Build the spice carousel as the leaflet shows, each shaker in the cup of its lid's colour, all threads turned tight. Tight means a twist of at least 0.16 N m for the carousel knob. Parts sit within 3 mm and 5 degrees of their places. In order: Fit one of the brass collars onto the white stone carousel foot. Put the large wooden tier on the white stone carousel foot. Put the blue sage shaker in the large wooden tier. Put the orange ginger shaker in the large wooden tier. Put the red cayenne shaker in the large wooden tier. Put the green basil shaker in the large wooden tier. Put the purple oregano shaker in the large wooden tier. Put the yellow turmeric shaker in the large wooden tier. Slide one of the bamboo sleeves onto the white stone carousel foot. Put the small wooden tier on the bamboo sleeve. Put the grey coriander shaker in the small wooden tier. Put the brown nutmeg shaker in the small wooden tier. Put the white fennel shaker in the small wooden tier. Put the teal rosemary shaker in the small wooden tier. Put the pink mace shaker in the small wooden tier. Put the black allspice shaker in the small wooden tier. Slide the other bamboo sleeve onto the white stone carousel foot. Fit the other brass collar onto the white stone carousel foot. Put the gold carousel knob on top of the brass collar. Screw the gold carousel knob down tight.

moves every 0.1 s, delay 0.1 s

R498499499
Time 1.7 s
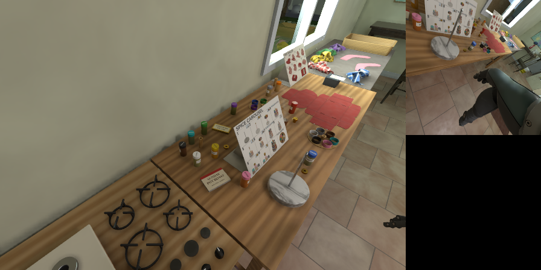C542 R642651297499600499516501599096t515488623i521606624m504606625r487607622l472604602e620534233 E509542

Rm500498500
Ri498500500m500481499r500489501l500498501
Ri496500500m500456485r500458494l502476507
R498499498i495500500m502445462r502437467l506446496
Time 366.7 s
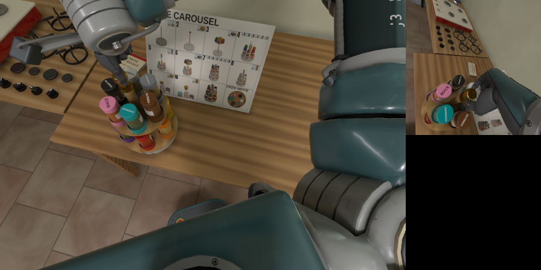C566 R451586327500600499455501589015t516525624i515566626m507545563r490543555l478542551e540519330 E483566

R499500498500557499500
R499500498500557499500e452497490
R499500498499557500500e455491484
R499500498499557500500e461492484
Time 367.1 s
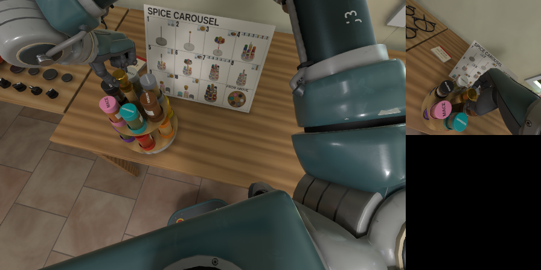C566 R451585327500600499535501594015t515525624i515566626m507545563r490543555l478542551e519515326 E483566

R499500498500557500500e471517497
R499500499500557500500e480534507
R499500500499557500500t502519495i504479493e486525504
R499500500499556501500e491511500
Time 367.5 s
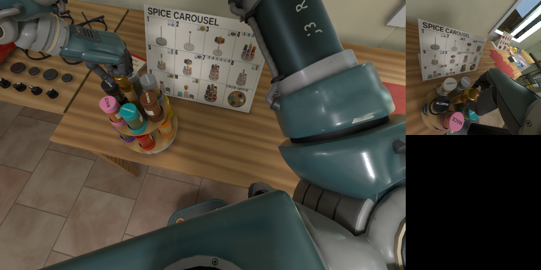C566 R451585327500600500593500536015t514525624i515567626m507545563r490543555l478542551e506520324 E483566

R499500500500540501500
R499500500500518501500
hold
hold
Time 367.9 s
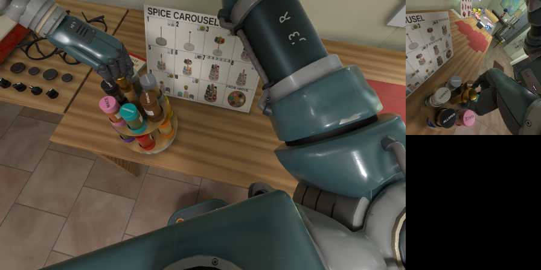C566 R450585327500600500598500481015t513525624i516566626m507545563r490543555l478542551e503523324 E483566

R499501500500500501500t505518495i501484495
Rt504511498i501491498m499498506r499500500
Rt502493502i502511502m499500528r500499502l500500501
Rt501476502i505529501m498524554r500498506l501499503
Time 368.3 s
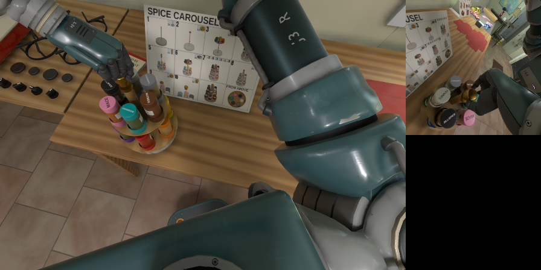C566 R450585327500600500598500480015t514525624i516567626m507544564r490543555l478542551e503523324 E483566

Rt500469500i504530500m497559553r500499505l501497504
Rt501474498i506523498m501554532r500499507l501498507
Rt501483497i504513497m500545516
Rm502542509r500499504
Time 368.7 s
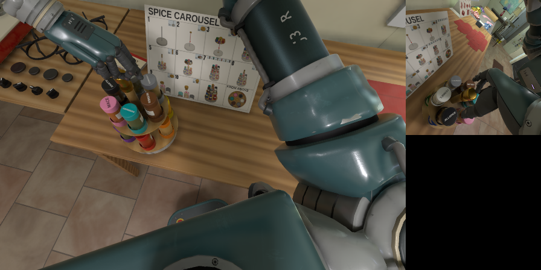C566 R450583328499600500598501480070t515497625i521599626m505564616r490541562l479539555e504522324 E483566

Rt500495499m501546507r500500502l500500502
Rm501551505
R505510498500493500500t500503501i500496501m501514509
R503504499501472501500t500510502i500490501m500492500
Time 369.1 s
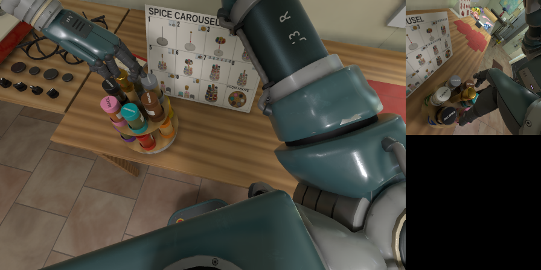C566 R450584327500600499598500480096t515488623i524605624m507600626r490540566l479539560e504523324 E483566

R500500498501453501500t500512501i500488501m499490500
R498500496501444500500t500512500i500489499m499497498
R499500497501443500500t499509499i500490499m500491499e514475496
R500500499501444500500t499511500i500489500m500488500e521470495
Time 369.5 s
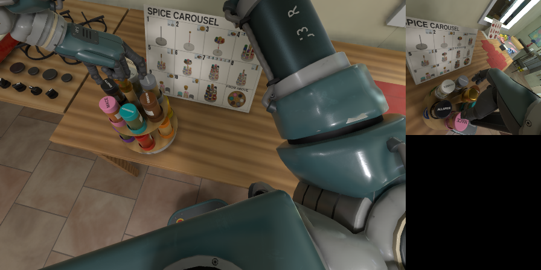C566 R450586327499600500593501537077t516501625i523592626m506593626r490540566l479539560e506520324 E483566

R501499499501444500500t500512500i500487500m500488500
R501499499500444500500t500512500i500489500m500494500
R501499499500443500500t500509500i500495500m500495500e546503513
R501500499501443500500t500503500i500498500m500496500
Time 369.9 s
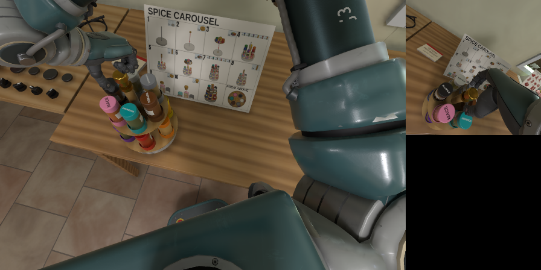C566 R451586327500600499536501593048t515514624i523577625m506578625r490540566l479539560e518511324 E483566

R501500499501444500500t500498500i501500500m500499500
R500499500501444500500t500504499i500496499m500497499r500500499l500500499
R500499500501451500500t500502500i500499500m500499500r500500501l501500500
R500500500501471500500t501507499i500498500m500496499r500500499l500500499
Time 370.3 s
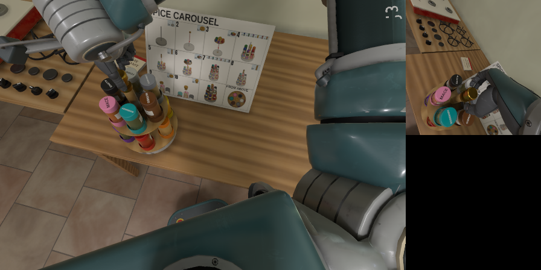C566 R451586327500600499455501589043t515517624i524574625m506575625r490540566l479539560e539515328 E483566

R499500499t500499500i500501500m500500501r499500500
Rt500499500i500501500r499500500l500500501
Rr500500501l500500501
hold
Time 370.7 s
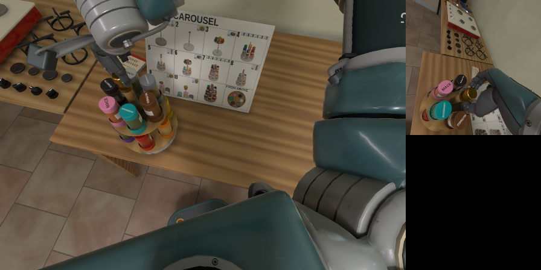C566 R451586327500600500434500575039t515520624i524574625m506574626r489540566l478539559e546518329 E483566

hold
R500501499
R500501499499500500500
hold
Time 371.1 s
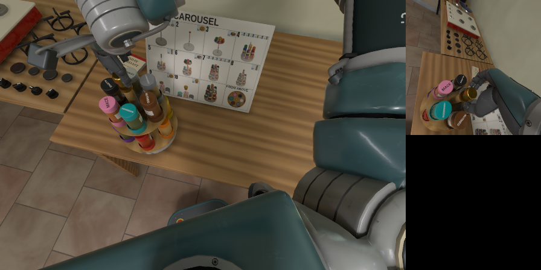C566 R451586327500600500434500575040t515520624i524574625m506574626r490540566l478539560e546518329 E483566

hold
Rt500501500m500498499
R498500498501501500500t500505500i500496500m500494499
hold
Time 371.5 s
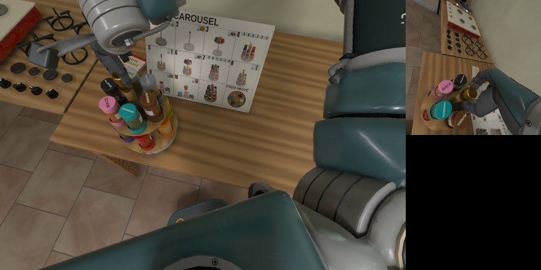C566 R451586327500600499434501575039t515520624i524574625m506573625r490540566l478539560e546518329 E483566

Ri500496500m500495500
R499499498t500503500i500496500m500496500
Rt500503500i500496500m500496500
Rt500499500i500501500m500499500
R499500498500504500500t500506499i499498500m500497499r500500499l501500499
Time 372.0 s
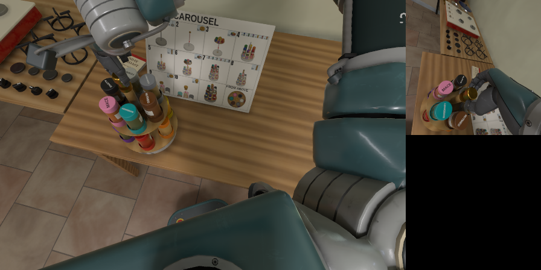C566 R451586327500600500435500576029t515524624i524569625m506567625r490540566l478539560e546518329 E483566

R499500498499523500500t501514496i499494498m500494497r500500497l501500497e479489497
R499500498499544500500t502519495i499491498m500491497
R498500498500554499500i499491498m499491497r500500497l501500497
R498500498500556500500t502518495i499491498m499490497r500500497l501500497
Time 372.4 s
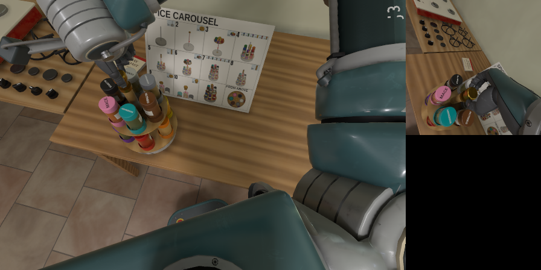C566 R451586327500600499472501596026t514527624i524568625m507567625r490540564l479539557e537514328 E483566

R498500499500557500500t503518495r500500497
R498501499499557500500t504518495r500500497l500500498
R498501499499557500500t504519495r500500497l500500498e458503489
R498501499499557500500
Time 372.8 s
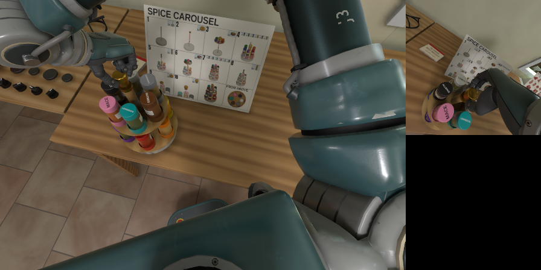C566 R451586327499600499551501586026t513526624i524568625m506566625r490540560l479539554e516514325 E483566

R498501500499557500500r500501498l500501498e474527502
R498501501499557500500
R499501501499557500500
R499501501500553500500t505518495m500490496r500501499l500501499e492512501
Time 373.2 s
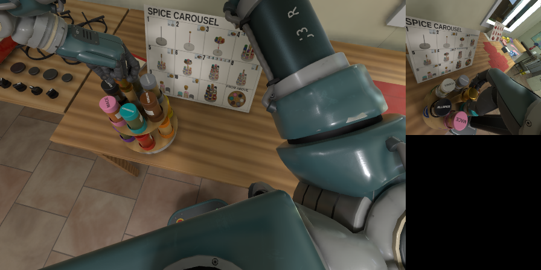C566 R450586327499600500598501521026t513527624i524568625m506566625r490541558l479540552e505521324 E483566

R500501501500534500500
R500501501500514500500
R500501501499503501500t505518495i499491498r499501499l500501499
hold
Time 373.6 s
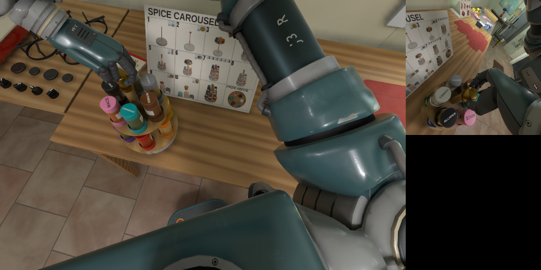C566 R450586327501600500598500480026t514527624i524568625m506566625r490541557l478541551e503524324 E483566

R500501501500500501500t504514496i499493498m500493497
Rt501505499i500498499m500497499r501500500
Rt500499500i500501500m500501500r501499501l500499501
R500501501500501501500t500499500i500501500m500501500
R500501501500498501500t500498500i500502500m500502500
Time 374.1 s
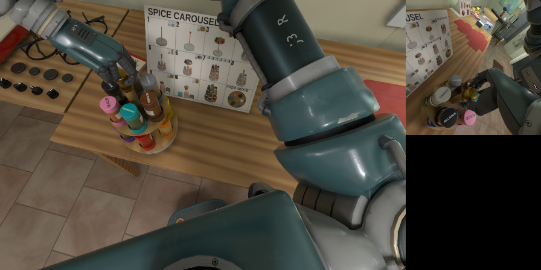C566 R450586327500600500598500480029t514525624i524569625m506568625r491541557l478541551e503525325 E483566

R500501500500481501500t500498500i500502500m500502500
R500500499500462500500t501495500i500505500m500506500r500500501l501500501
R500499498500453500500i500503500m500506500r500499504
R500499498501451500500m500504500l501499505
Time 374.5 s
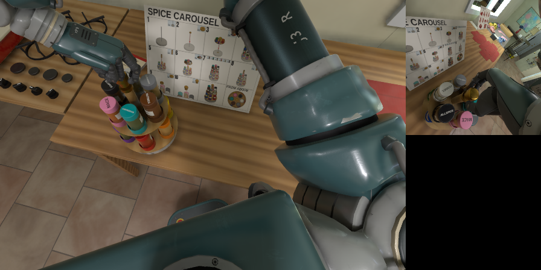C566 R450587327500600500599501515036t514521624i524573625m506572625r491541558l478541552e504523324 E483566

R500499498501451500500r499500506l500499504e514473494
R501500498501451500500r499500505e518470494
R501499498500452500500t501500500l500500502
R500499499500452500500i500501500r500500502
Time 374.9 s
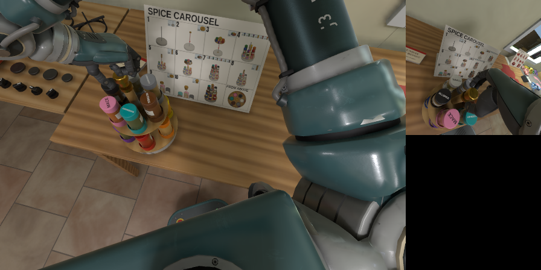C566 R451587327500600500564500577040t514519624i524574625m506575625r490540564l478540556e510514323 E483566

R500499500500451500500m501499500l500500502e536501510
R501500499501451500500
R501500498501452500500
R500499498501452500500t500502500i500498500m500497500l501499501
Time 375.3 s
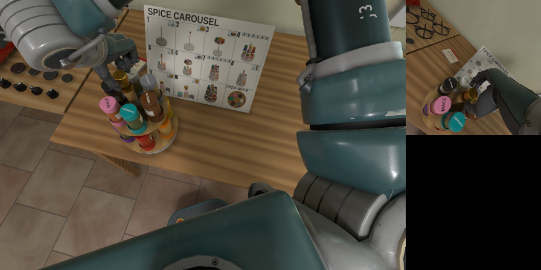C566 R451587327500600499498501600040t515519624i524575625m507574625r490540566l478540558e524513326 E483566

R500499499500452500500t500504500i500496500m500495500
R500500500500455500500m500495500
R500500500500472500500t500503500i500496500m500495500
Rt500503500i500496500m500495500
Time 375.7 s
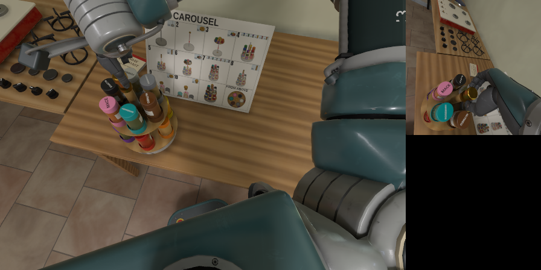C566 R451587327501600500437501578032t515523624i524571625m507569625r490540566l479539559e543517329 E483566

Rt500503500i500499500m500495500
Rt500503500i500502500m499500500
Ri500499500m500498499
R500500498500504500500t501510498i499494499m500494498r500500498l500501498
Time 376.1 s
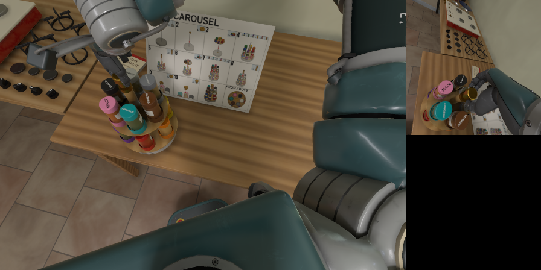C566 R451587327501600499435501576029t515525624i524571625m506567626r490540566l479539559e545518329 E483566

R499500498500523500500t502517495i499490498m500490496r500500497
R498501498500544500500t502518495m499489496l501500497e459487496
R497501498500554500500t502518495i499490498m499488496r500500497l501500498
R497500498500557500500t503518495r500500497l501500498
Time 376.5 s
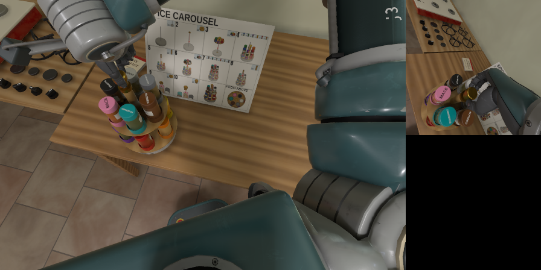C566 R450587327500600499471501596025t514526624i524568625m506566625r490540563l479539556e537515328 E483566

R498501499499557500500m500489496r500500497l500500498
R498501499499557500500t505519495r500500497l500500498e454503491
R498501499499558499500e458502489
R498501499500558499500r500501497l500501498
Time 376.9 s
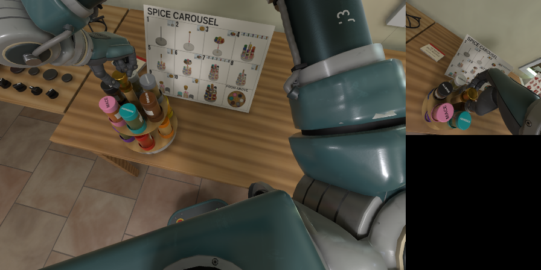C566 R451586327499600499551501586025t513526624i524567625m506565625r490540560l479540554e516514325 E483566

R498501500500557500500e474527502
R498501501500557500500
R499502501499557500500t506519494r500501499l500501499
R499502501499554500500e492512501
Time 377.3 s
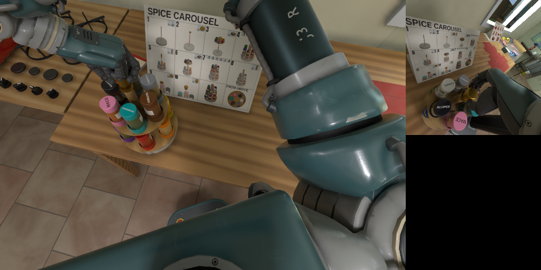C566 R450586327500600500598500521025t513526624i524567625m506566625r490541557l479541552e505521324 E483566

R499501501500535500500
R500501501500514500500t506519495r499501499l500501499
hold
hold
